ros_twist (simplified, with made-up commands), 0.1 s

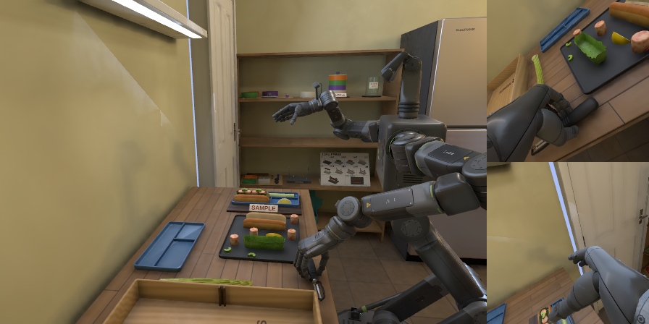R 481 -183 1232, 56 60 -57, 79 -59 15, 96, tips 15 -12 123, 21 106 124, 4 106 125, -13 107 122, -28 104 102. L 279 432 875, 0 -2 -100, -98 -18 1, 23, tips 16 -25 125, 20 -63 125, 4 -62 125, -13 -59 121, -28 -59 109. Base. Camera 221 1211 1404, 30 -92 -26, -95 -31 -2

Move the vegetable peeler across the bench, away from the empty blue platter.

right_twist: {linear: {x: 0.003, y: 0.002, z: -0.001}, angular: {x: 0.00, y: 0.00, z: 0.00}}
right_gripper: {position: 0.096}
right_thumb: {thumb_x: 0.000, thumb_y: 0.000, thumb_z: 0.000}
right_index: {index_x: 0.000, index_y: 0.000, index_z: 0.000}
right_middle: {middle_x: 0.000, middle_y: 0.000, middle_z: 0.000}
right_ring: {ring_x: 0.000, ring_y: 0.000, ring_z: 0.000}
right_little: {little_x: 0.000, little_y: 0.000, little_z: 0.000}
left_twist: {linear: {x: -0.007, y: 0.000, z: 0.043}, angular: {x: 0.00, y: 0.00, z: 0.00}}
left_gripper: {position: 0.025}
left_thumb: {thumb_x: 0.002, thumb_y: 0.012, thumb_z: 0.001}
left_index: {index_x: 0.000, index_y: 0.000, index_z: 0.000}
left_middle: {middle_x: 0.000, middle_y: -0.013, middle_z: 0.002}
left_ring: {ring_x: -0.002, ring_y: -0.011, ring_z: 0.001}
left_little: {little_x: 0.000, little_y: -0.012, little_z: 0.000}
cmd_vel: {linear: {x: 0.000, y: 0.000}, angular: {z: 0.00}}
